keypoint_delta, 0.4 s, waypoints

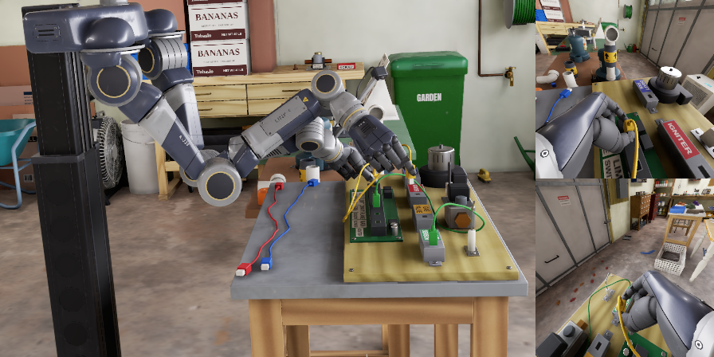R 265 382 1547, 61 79 7, 11 1 -99, 8, tips 15 30 124, 16 60 126, 7 45 63, -10 43 56, -22 41 51. L 234 492 1903, 65 76 -4, -8 2 -100, 6, tips 17 -31 124, 17 -60 124, 7 -45 63, -10 -43 56, -22 -42 51. Base. Camera 556, -1 24 97, 100 5 0

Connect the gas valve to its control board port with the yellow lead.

R500500500502500492500500508t500508498i501492498r500500500l500500500 L501511508497500494496502483t501469486i505530484m500500500r500501500l501501500 B500500500
